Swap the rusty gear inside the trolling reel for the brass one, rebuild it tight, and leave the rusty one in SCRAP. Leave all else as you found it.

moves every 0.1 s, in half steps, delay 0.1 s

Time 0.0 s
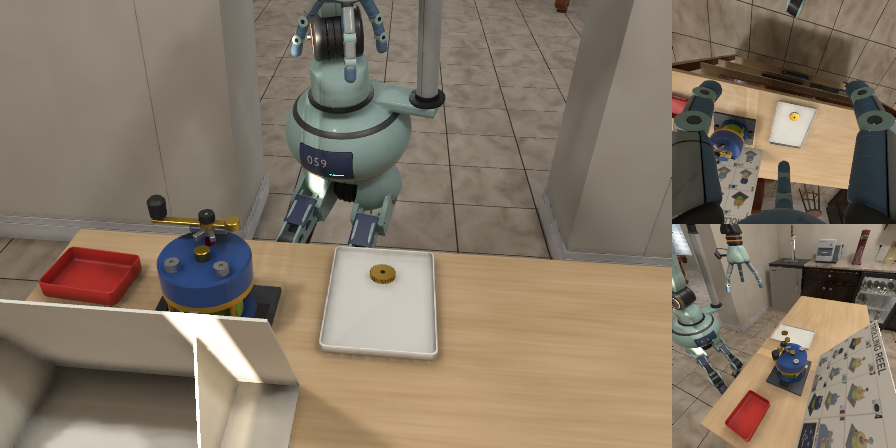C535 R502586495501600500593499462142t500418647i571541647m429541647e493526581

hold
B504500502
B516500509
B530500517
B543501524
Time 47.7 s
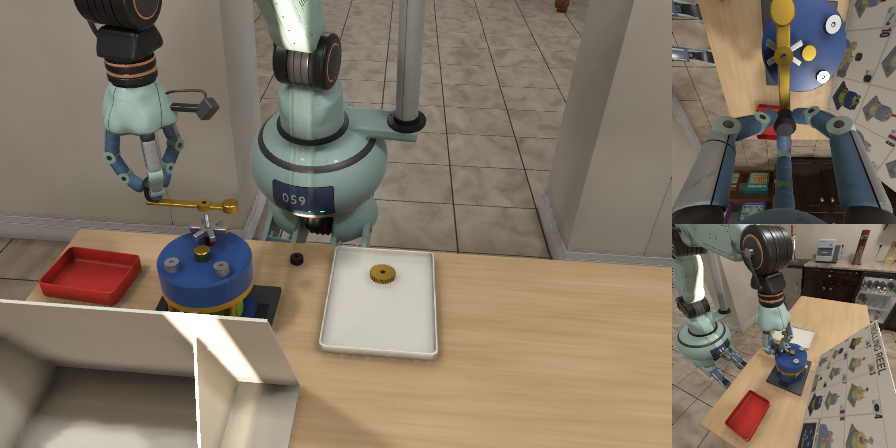C535 R438608432500600500441500419020t500483646i516509646m484509645e466541514

R569474523500566500500
R598486535498588500500
R614496542498598500500
R618500543500598498500
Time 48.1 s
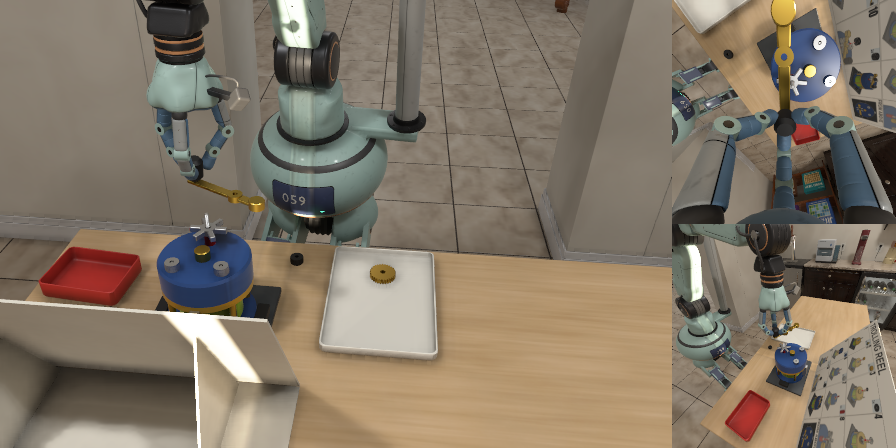C535 R455603438499600500408499461019t500484646i516509646m484509645e472535521

R618506541500598498500
R618512541500598498500
R605524536500590498500
R578536529500576498500
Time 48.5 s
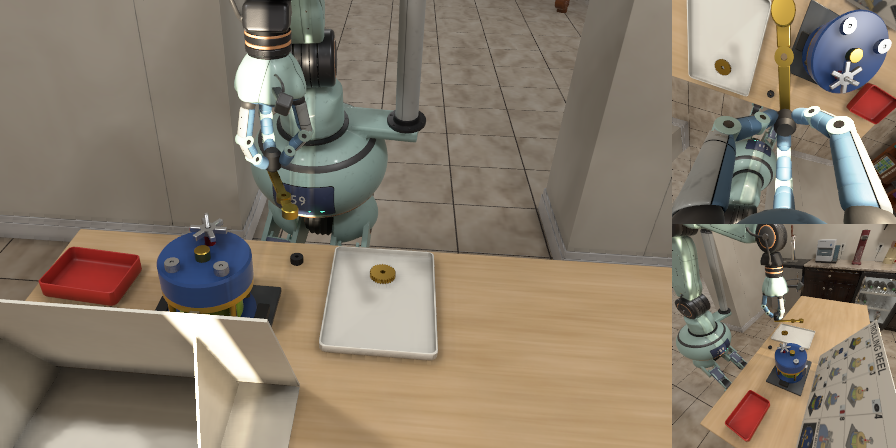C535 R481605447499600500405499532019t500484646i516509646m484509645e479529531

R547552518500552498500
R520568506500524498500
R504580501
R498586500
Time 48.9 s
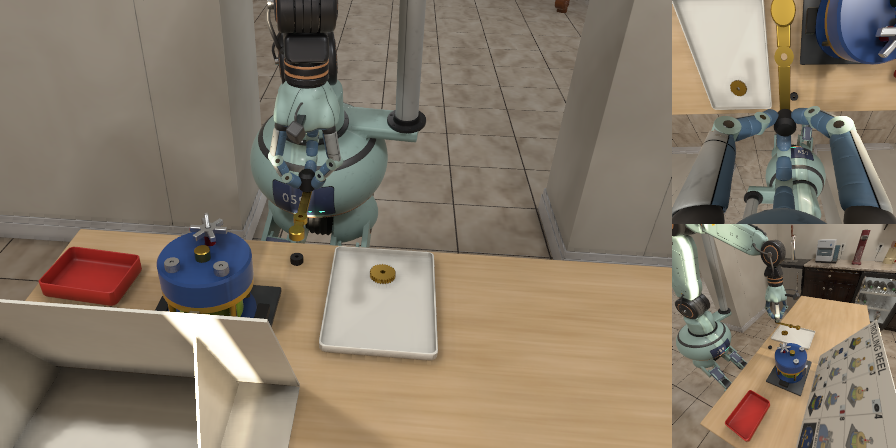C535 R490618450500600500420500560019t500484646i516509646m484509645e481528532

R498586500
R500586500
R500584500
R500584500
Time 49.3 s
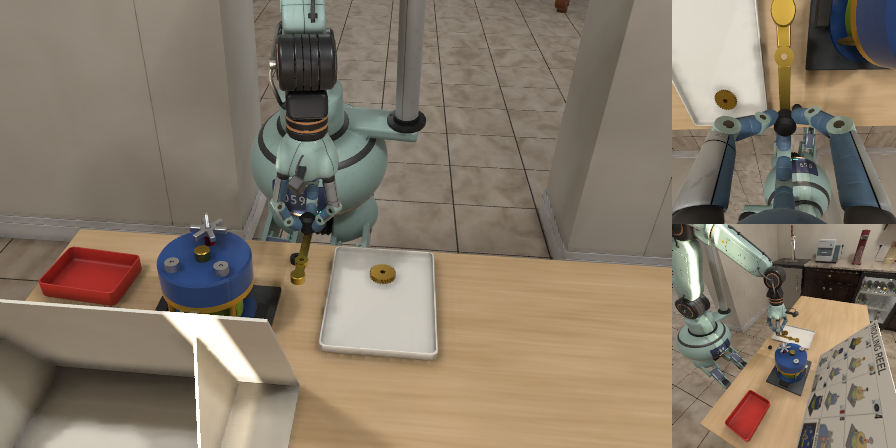C535 R490637450500600500420500560019t500484646i516509646m484509645e481531525

R500578500
R500568500
R500550502
R500532502
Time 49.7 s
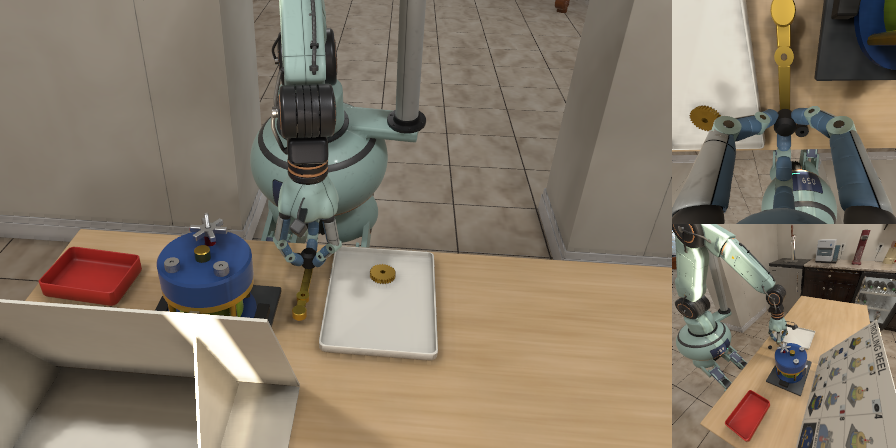C535 R489654450500600500420500560019t500484646i516509646m484509645e482536517

R500518500t500513494i483489490m515492493
Rt500510495i486491492m512494495
Rm512494494
Rt500512494i484490491m515492492
hold
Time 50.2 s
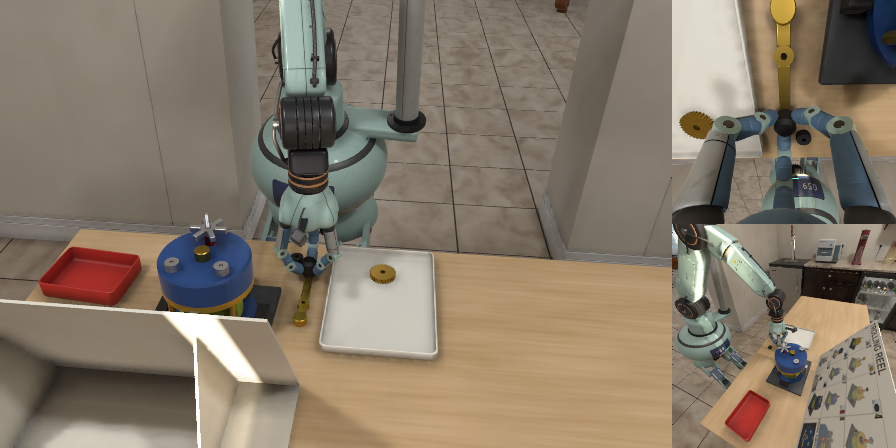C535 R489657450500600500420500560020t500484646i516509646m484509646e482538515

Rt500506497i491495496m508496497
Rt500499500i499500500m500500501
R500500500t500498500i502501500m498501500
Rt500496500i503502500m496502500
Rt500491500i506504499m493504499
Ri506504500
Ri504502500m497502500
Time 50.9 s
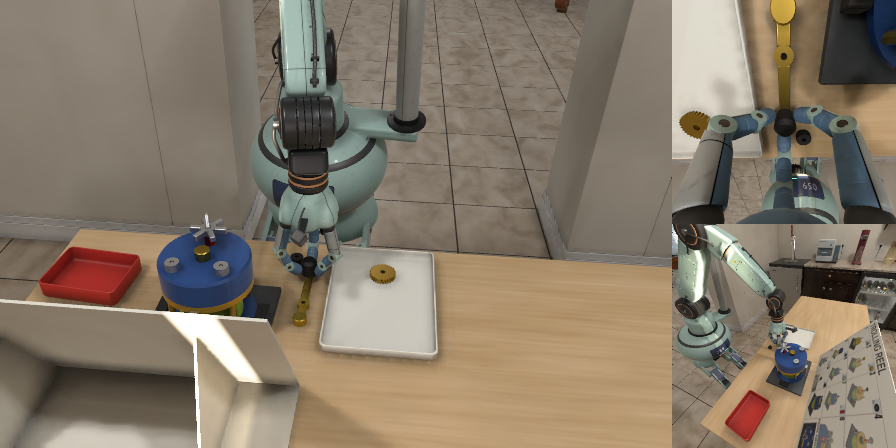C535 R489657450500600500420500560029t500478646i519511646m480512646e482538515

hold
R500484500
R500454500
R498422498
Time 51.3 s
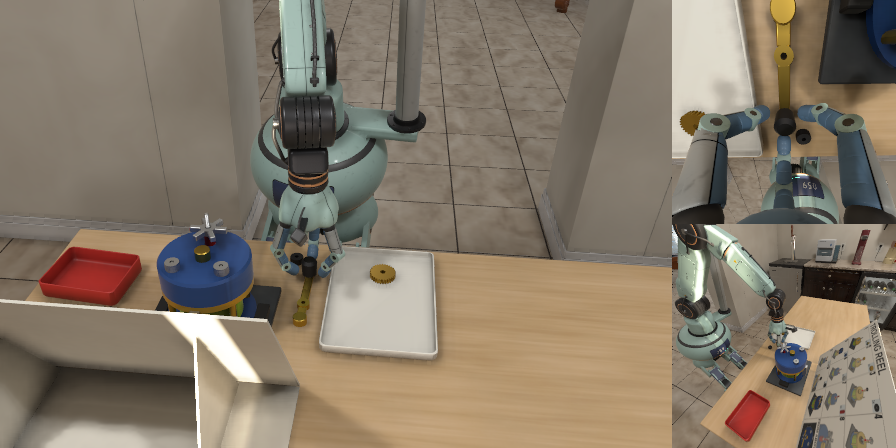C535 R489656450500600500420500560038t500473646i523513646m477514646e482537516

R496398499
R491382496
R486380491
R474384483
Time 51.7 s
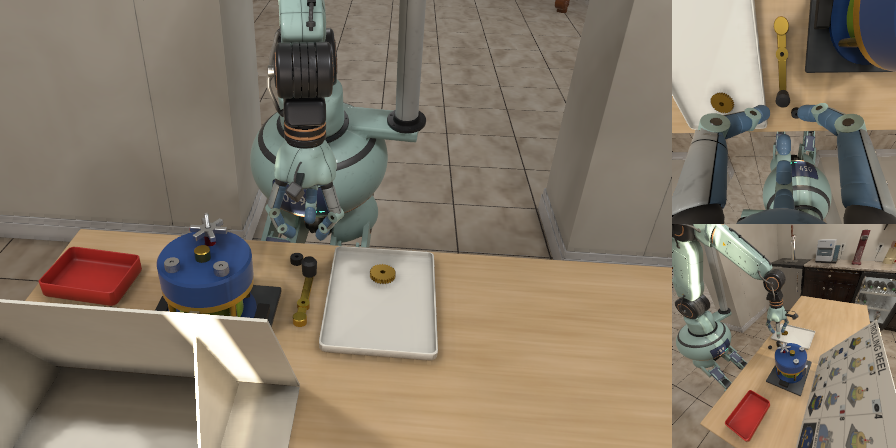C535 R489638449500600500420500560038t500473646i523513646m477513646e481531526

R460388476
R443404468
R427422457
R412448448
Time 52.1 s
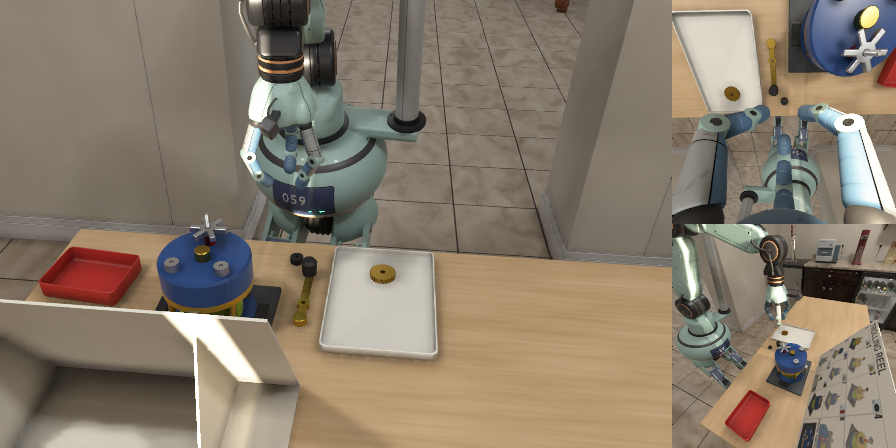C535 R480610445501600500420501560038t500473646i523513646m477513646e479529530

R403474442
R410500447
R431522460500500502500
R458542477
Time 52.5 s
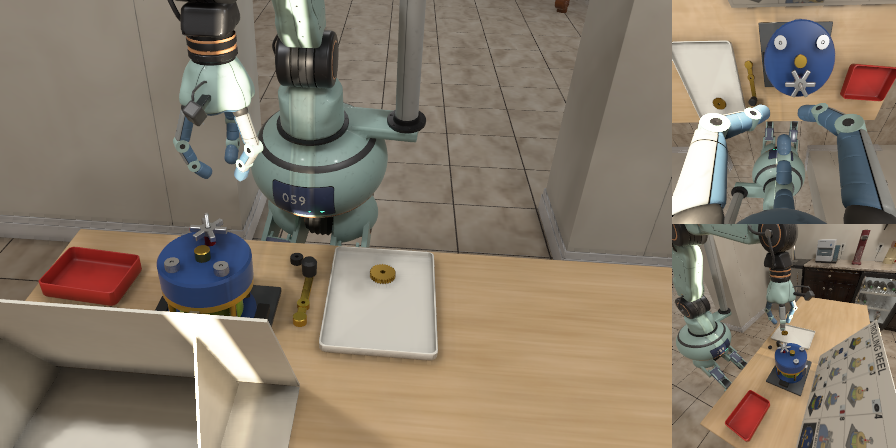C535 R461603433501600500420501560038t500473646i523513646m477513646e474536519

R483562489
R495572497
R500568500
R500554502
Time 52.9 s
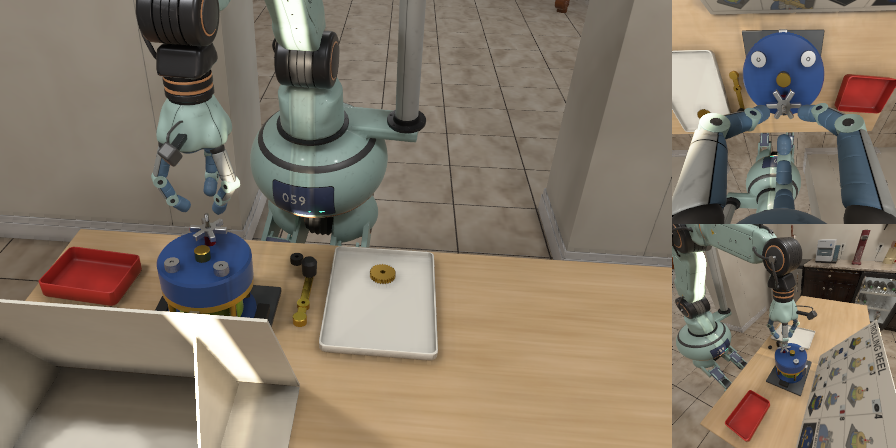C535 R455613430500600500420500560038t500473646i523513646m477513646e471540514

R500538502
R500522500
hold
hold
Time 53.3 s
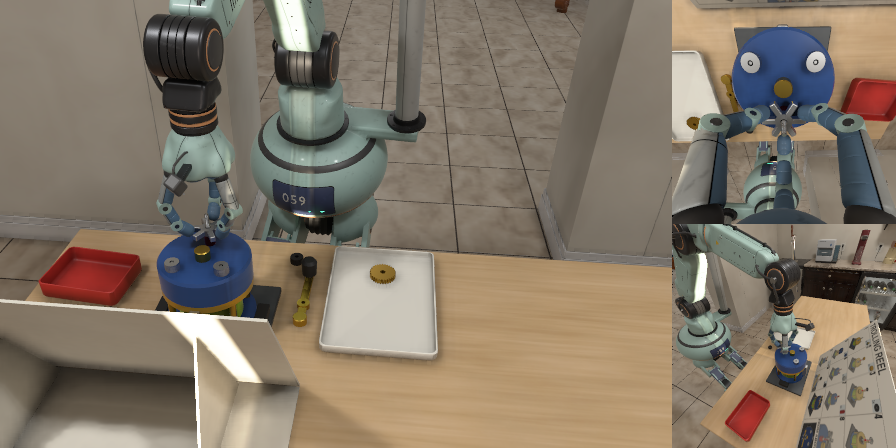C535 R455624430500600500420500560038t500473646i523513646m477513646e471540513

hold
R500500500t500504500i496498500m503498500
hold
Rt500504500i496498500m503498500
Rt500504500i496498500m504498500
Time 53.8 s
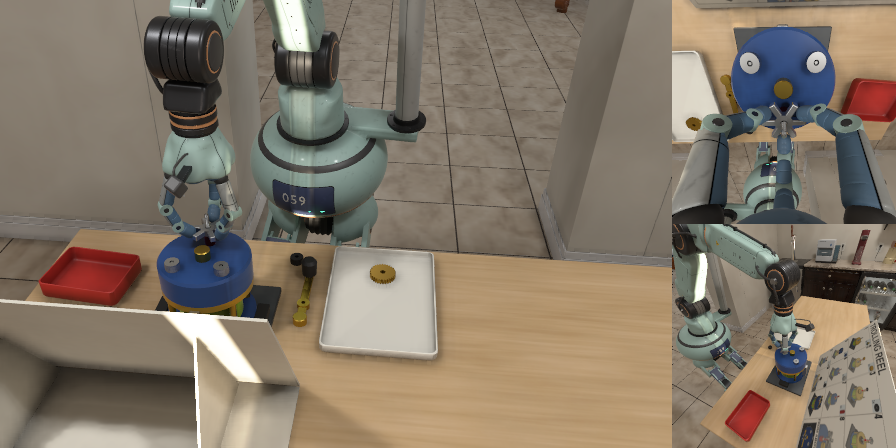C535 R455624430500600500420500560033t500476646i521512646m479512646e471540513

Rt500504500i496498500
Rt500505500i496497500m504498500
Rt500505500i500500499m499500500
Rt500504498i494497497m505497498
Rt500509495i487493493m512493494
Rt500514493i480489490m519489490
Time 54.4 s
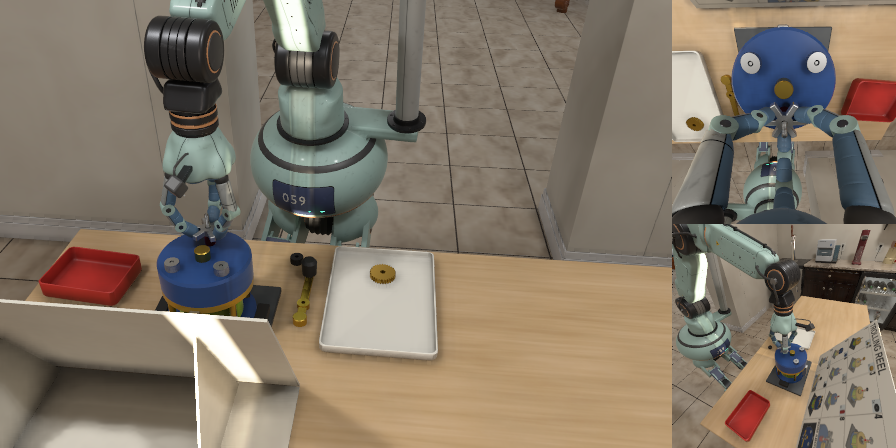C535 R455624430500600500420500560027t500479647i519511646m481511647e471540513

R500500500500492500500t500515493i481489490m518489490
R500498500500474500500
R500498500500452500500
R502498502500430500500i484488491m519492491
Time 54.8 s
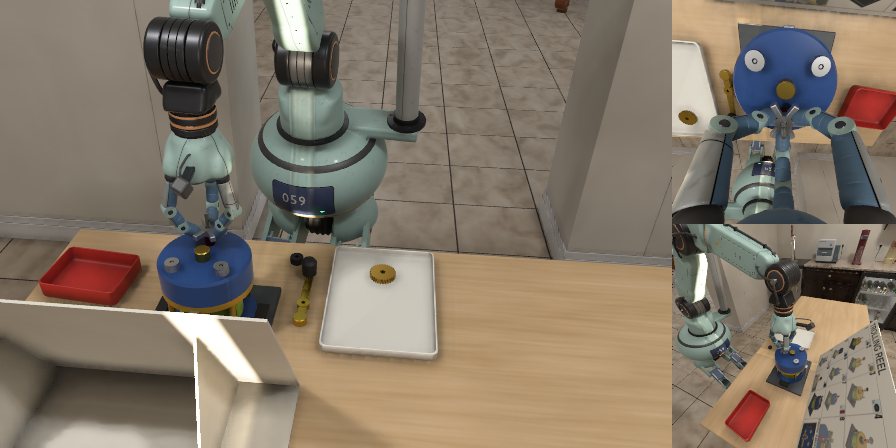C535 R455625430500600500412500548022t500481646i515511646m482508646e471541513

R502498502500410500500i486487491m520494490
R500498502502394500500
R500498500502384500500t500511495i488489493m517494492
R500498500500382500500t500513494i485489491m517492491
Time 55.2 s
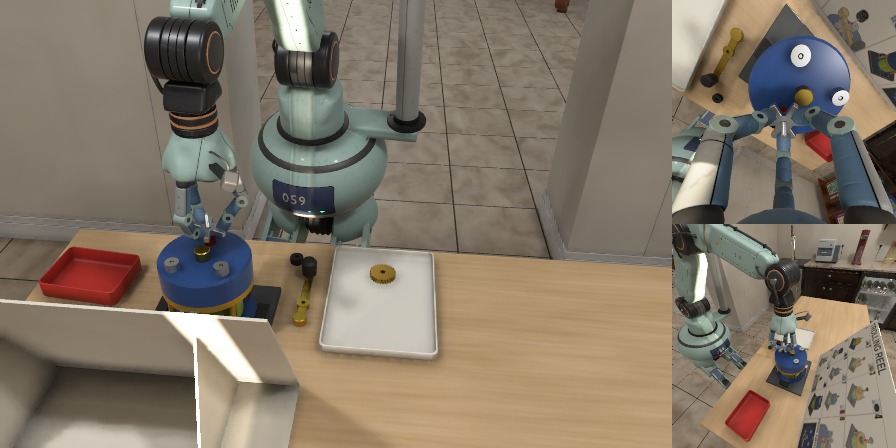C535 R455625430500600500402500480022t500481646i516510646m483509646e471541513

R500498500500380500500t500514493i484488490m518492490
R500498500502382500500
R500498500502382500500
R500498500502380500500
